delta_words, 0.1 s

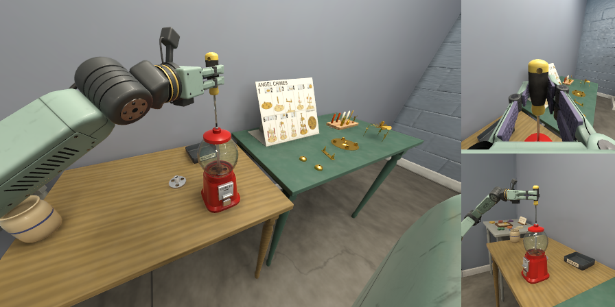R -49 49 452, 47 0 88, 88 0 -47, 30. Base. Camera 522, 0 55 84, 100 0 0

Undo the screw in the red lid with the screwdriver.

R right 2 down 3 near 1 tipnear 1 ccw 10 tipleft 1 close 12
